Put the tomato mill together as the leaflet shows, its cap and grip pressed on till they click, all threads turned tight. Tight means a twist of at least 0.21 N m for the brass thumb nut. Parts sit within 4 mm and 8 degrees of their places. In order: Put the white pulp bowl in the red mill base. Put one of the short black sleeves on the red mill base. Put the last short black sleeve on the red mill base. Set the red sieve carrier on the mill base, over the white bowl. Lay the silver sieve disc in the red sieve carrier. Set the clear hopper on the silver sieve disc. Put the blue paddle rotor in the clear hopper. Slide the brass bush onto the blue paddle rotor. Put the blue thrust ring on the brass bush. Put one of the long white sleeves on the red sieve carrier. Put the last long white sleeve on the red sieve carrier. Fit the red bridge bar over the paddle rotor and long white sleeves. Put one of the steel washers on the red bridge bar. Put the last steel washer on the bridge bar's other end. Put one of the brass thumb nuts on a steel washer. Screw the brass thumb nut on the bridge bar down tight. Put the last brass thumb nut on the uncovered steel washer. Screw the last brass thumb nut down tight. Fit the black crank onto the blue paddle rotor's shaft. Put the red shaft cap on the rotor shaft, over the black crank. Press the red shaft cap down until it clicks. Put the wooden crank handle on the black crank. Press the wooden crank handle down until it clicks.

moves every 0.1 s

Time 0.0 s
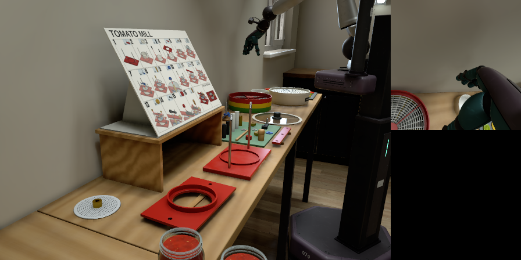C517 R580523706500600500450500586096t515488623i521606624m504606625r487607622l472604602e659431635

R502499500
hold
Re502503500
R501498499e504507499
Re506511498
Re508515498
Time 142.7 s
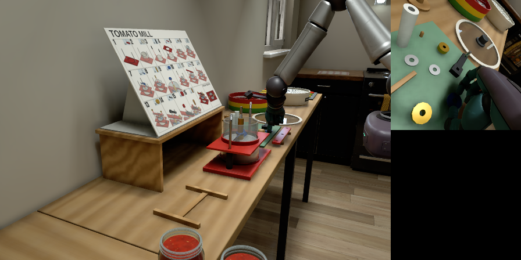C517 R577594559500600500524500597013t518527607i517565608m506544565r490541559l479540553e618467518

R485455467500483500500
R481456459500479500500r499501499
R478457455500477500500
R478458453500476500500e528478472
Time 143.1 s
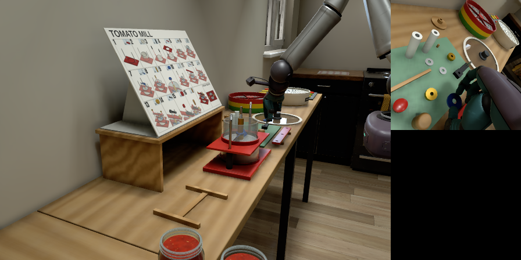C517 R571579546500600500502500600013t517527607i517565608m506545564r490542558l478541553e626458508

R477458453500476500500
R478458453500476500500
R477459453500476500500
R477459452499476500500
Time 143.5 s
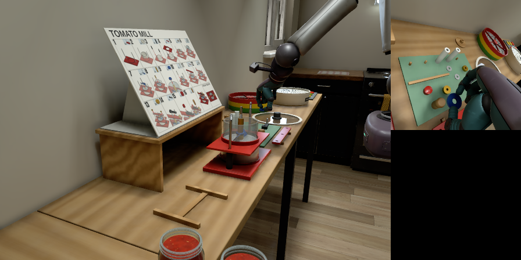C517 R562565530501600501473499596013t517527607i517565608m506545564r490542558l478541552e635451498

R476461452499476500500
R475463451500476500500
R473468450500476500500
R470475449500476500500
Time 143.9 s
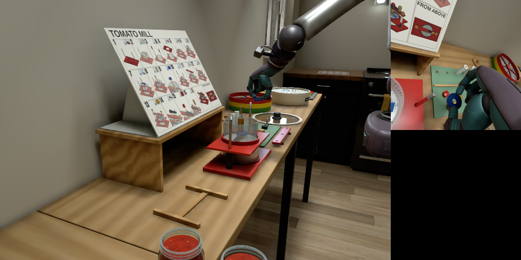C517 R553552513501600501447499585013t517527607i518565608m506545564r490542558l478541552e642449491

R468482449499476501500
R468490450499477501500e488504508
R469495453499478500500
R473503460500482500500
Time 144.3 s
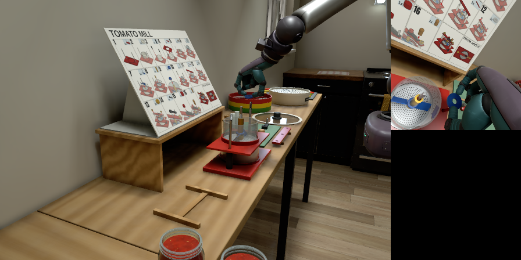C517 R542548496500600501426500567013t517527607i518565608m506545564r490542558l478541552e639449493

R479508469500486500500
R488508480
hold
R500500498499499501500
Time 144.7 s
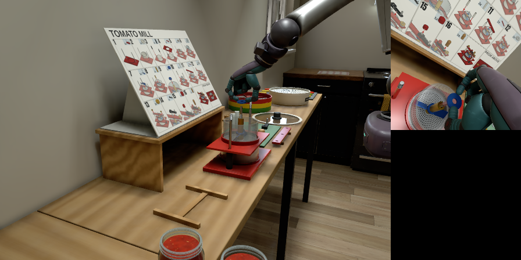C517 R536550488501600501418500558013t517527607i518565608m506545564r490542558l478541552e633451495

hold
hold
hold
R501501501
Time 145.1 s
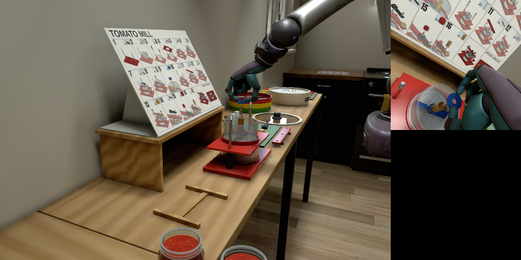C517 R536550487500600500418500557013t517527607i518565608m506545564r490542558l478541552e633451495

R501503501
R501505501
R501506501
R501507501
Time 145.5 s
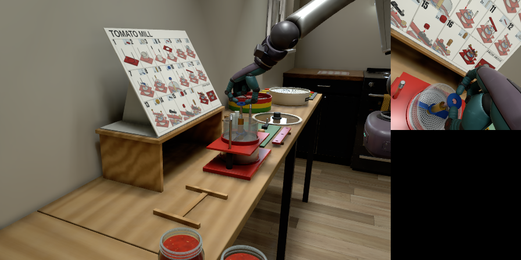C517 R536552488500600500418500557013t517527607i517565608m506545564r490542558l478541552e632452495

R502507500
R502507500
R502506500
hold
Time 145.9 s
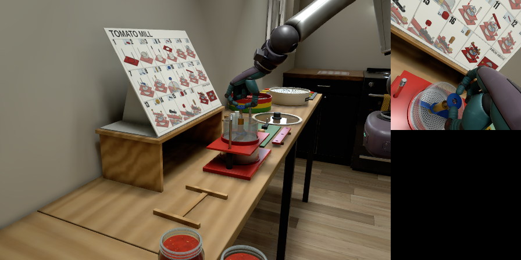C517 R536554488500600500418500557013t517527607i517565608m506545564r490542558l478541552e630452496

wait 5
R502499501
hold
hold
hold
R501508501497500502500
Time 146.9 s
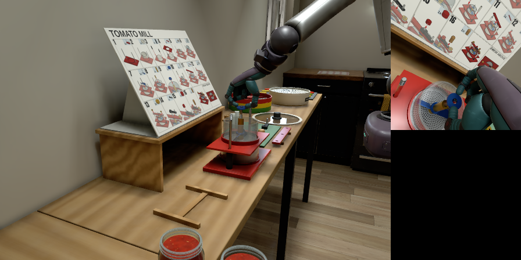C517 R536555488500600500418500557013t517527607i518565608m506545564r490542558l478541552e630452496

R501518502495500504500
R502523502493500505500
R502520501494500505500
R502512500496500503500t499504497
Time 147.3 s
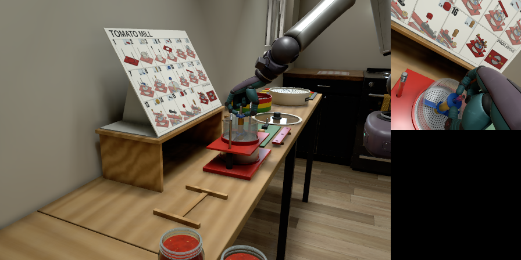C517 R536562488495600493418500557013t517527607i517565608m506545564r490542558l478541552e628453497

R502505500
hold
hold
hold
Rt500502499i501497499
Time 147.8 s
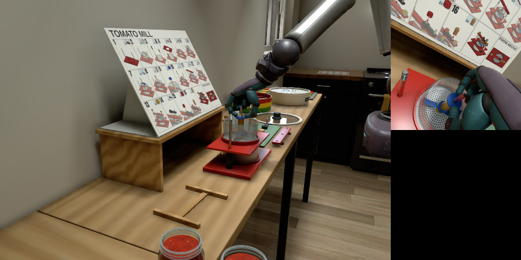C517 R536563488494600492418500557013t517527607i517565608m506545564r490542558l478541552e628454497

Rt500500501i500499500
Rt500498500i500502500
Rt499495500i499505500
Rt499491500i499511500m500499502r500500502l500500502
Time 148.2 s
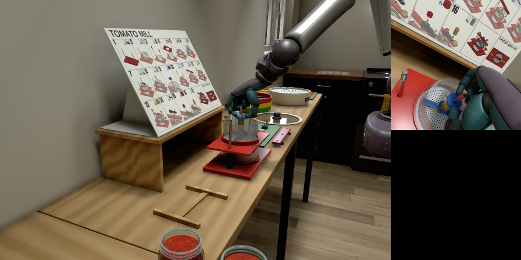C517 R536563488494600492418500557016t517525607i517567608m506545564r490542558l478541552e628454497

Ri499509499m500499505r500500503l500500503
Rt500496499i499505499m500499507r500499504l500500503
Rm500500506r500500504l501498503
R502494500m500500505r500500502l501498503
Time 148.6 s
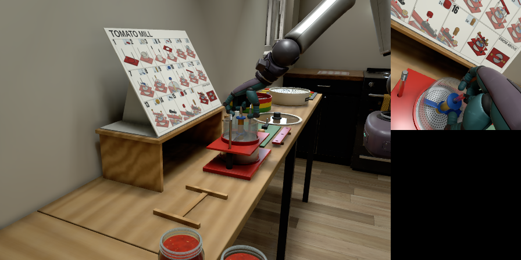C517 R536563488494600492418500557026t516518606i516576608m506543571r490541562l478540556e628454497

R502484500r500500502l501499503
R501475500r500500502l500500502
R501470500
R502475501r500499501l500500501
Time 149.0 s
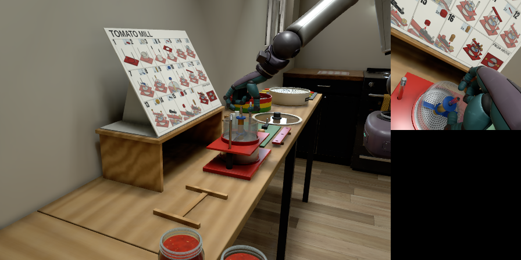C517 R536556488494600492418499557026t516518606i516576608m506543574r490541564l478539559e632452495

R502484500r500499501e510498501
Re504500503
Rr500499501
R501499501
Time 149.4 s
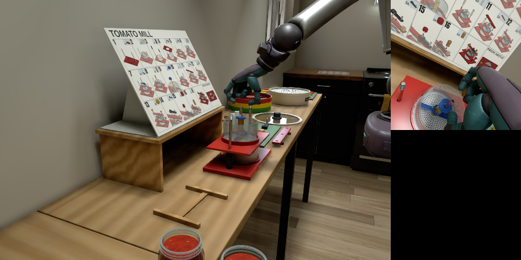C517 R536552488494600492418500557026t516518606i516576608m506543574r490540566l478539560e635451496

hold
hold
Rt501498504i500503505m500500504
Rt502492512i501512514m499504522
Rt500481517i503523516m498527543
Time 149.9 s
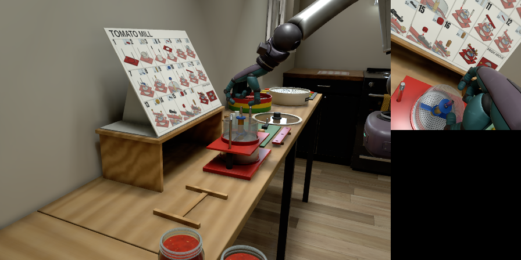C517 R536552488494600492418500557032t517515611i516581615m506543581r490540566l478539560e635451496

Rt498474512i505523510m500552544
Rt499480505i506512503m501555527
Rt499489499i505506499m502537507
Rt499496499m501517500
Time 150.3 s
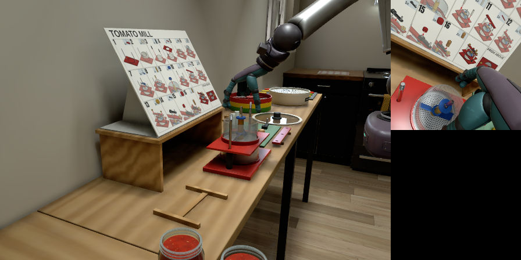C517 R536552488494600492418500557096t516490624i522603625m506600626r490540566l478539560e635451496

hold
Rm500502500
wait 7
R507501517t500516502i500484502m500489500
R513504534t500517502i500483502m500488500
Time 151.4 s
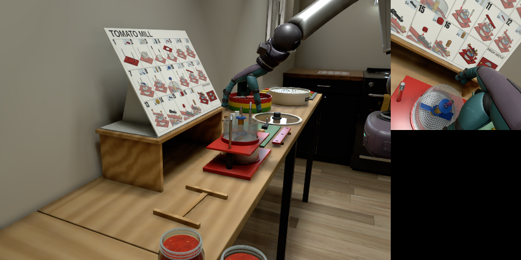C517 R536552488494600492418500557096t515491624i524602625m506604626r490540566l478539560e635451496

R519506552501500499500t500514501i500486501m500489500
R521507560t500509500i500490500m500488500
R519508564502499499500t500510500i500490500m500488500
R516508566502499499500t500511500i500490500m500488500
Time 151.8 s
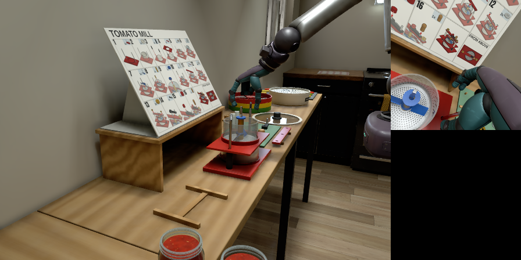C517 R542555507495600493418500557061t515509625i524583626m506587626r490540566l478539560e640450498

R510510567502499499500t500510500i500489500m500488500e503507529
R505511567502499499500t500509500i500495500m500488500e499511536
R500513567502499499500t500508500i500494500m500495500e496516541
R497514567502499499500t500503500m500495500e494519542
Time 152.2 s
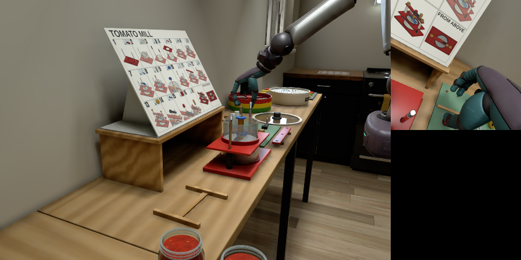C517 R544559530497600496417500556038t515521625i524574626m506573626r490540566l478539560e640454509

R494515566502500499500t500502499i500496499m500497499e493523544
R493516565502500499500t501511497i500493498m500492498r500501498l500500498
R493518564502500499500t500501500i500499500m500499500r500501500l501500500
R493519561502499499500
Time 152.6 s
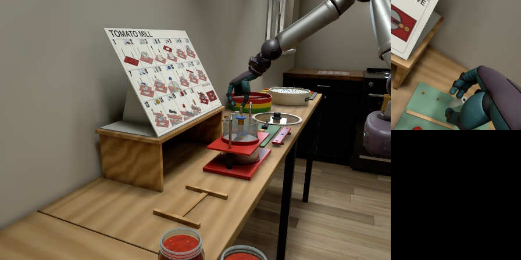C517 R542564553499600497417500555025t516528623i524567625m506568624r490540565l479539559e638462525

R494521550502499499500i500503501r500500501l500500501
R496521538
R498515522
hold
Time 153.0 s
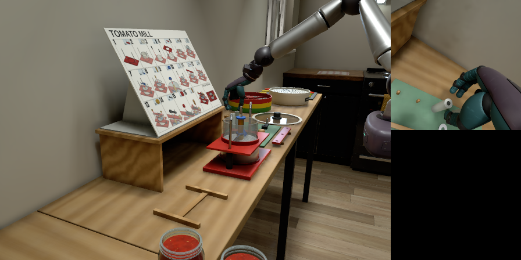C517 R540572568500600499416501555032t515523625i524570626m506570625r490541566l478539560e636471535

hold
R501500499501500500500
hold
hold
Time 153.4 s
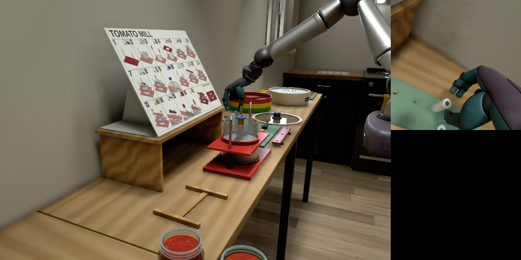C517 R540572569500600499416500555032t515523625i524570626m506570625r490541566l478539560e635471535

hold
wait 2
R500499498
hold
hold
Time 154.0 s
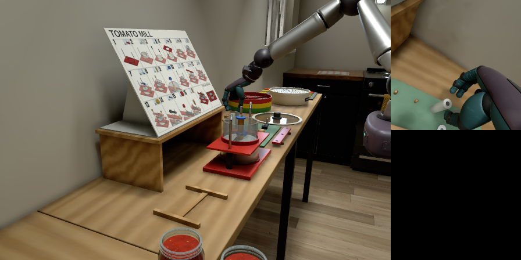C517 R540572568500600500416500555032t515523625i524570626m506570625r490541566l478539560e635471535

hold
hold
R501508499
R501516499
R501521499
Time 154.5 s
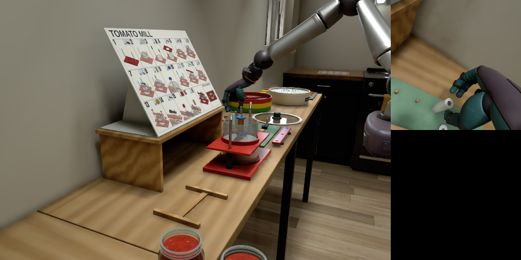C517 R540575568500600499416500555032t515523625i524570626m506570625r490541566l478539560e634471535

R501518500e490506502
R501511499e494504502
R501505499e497502501
Re498501500
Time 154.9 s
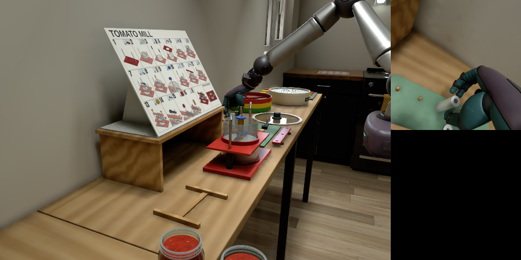C517 R540579568500600499416500555032t515523625i524570626m506570625r490541566l478539560e631473535

hold
hold
Rt500507500i500494500m500495500
hold
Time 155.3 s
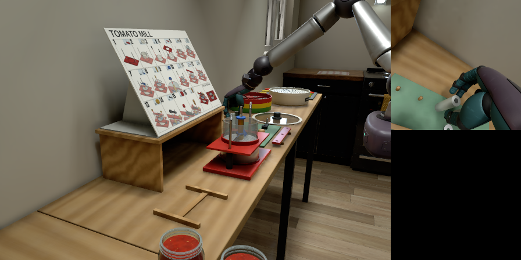C517 R540580568500600500416500555026t515526625i524567626m506568625r490541566l478539560e631473535

Rt500507500i500494500m500495500
Rt500506500i500494500m500495500
Rt500505500i500494500m500495500
Rt500506500i500494500m500495500
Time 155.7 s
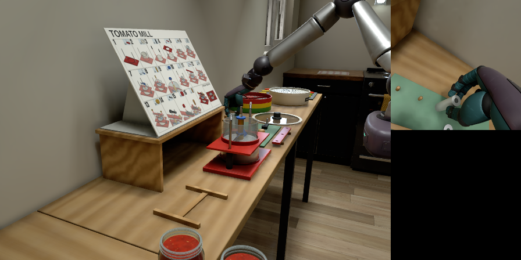C517 R540580568500600500416500555014t515532625i524561626m506562626r490541566l478539560e631473535

Rt500501500i500499500m500497500
Rt501507498i499497499m500498499
Rt502513495i499494497m500496497r500500497l501500497
Rt502517494i499492497m500494497
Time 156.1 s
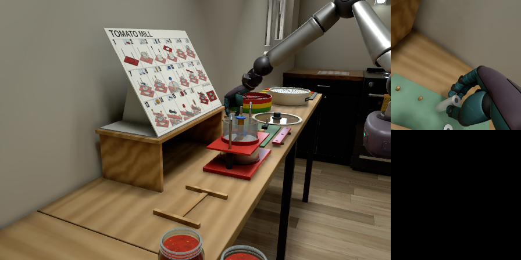C517 R540580568500600500416500555012t515534624i524560626m506561625r490540564l479539558e631473535

R501497499m500493497r500500497
R500483495r500500497l501500498
R500468489i498492497l501501498
R499458474501499500500t502512497i498493498r500500497l500500498
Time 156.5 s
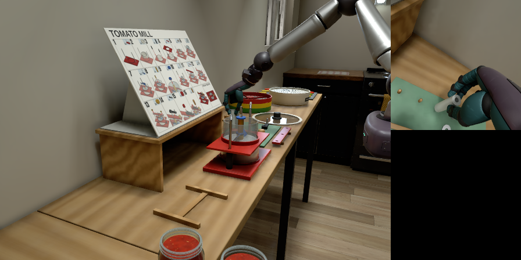C517 R540573566500600500416500555011t515535624i524560625m506561625r490540561l479540555e633471534

R499458459t502510497i498494498m499495498r500500497l500500498e513475475
R497462446500498500500l500500498e509474469
R496466441500498500500m500495498r500501497l500501498e507476467
R496468440500498500500t502512496i499493498m500494498l500501498
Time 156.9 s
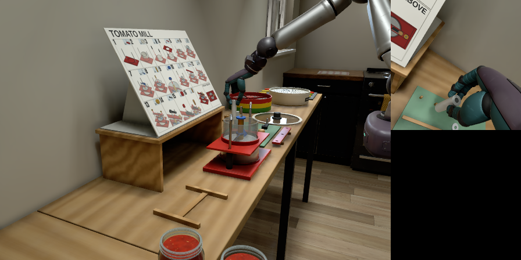C517 R538561549500600500415500553011t515534624i524560626m506561625r490541558l479540553e637462524

R496470439500498500500t502513496
R495471439499498500500r500501499l500501499
R494472439499498500500t502514496i498492497m500493497
R492473439500498500500r500501499l500501499
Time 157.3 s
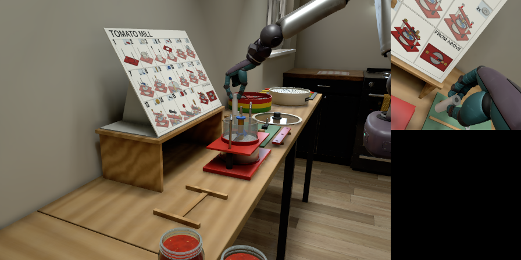C517 R536551528500600500414500551011t515534624i524560626m506561625r490542557l478541551e638455511

R490474439500498500500t502512496m500494497r499501499e500491476
R489475438500498500500t502510497i499494498m500496498e498493480
R488475438t502511496e495495484
R488475439500498500500r500501500
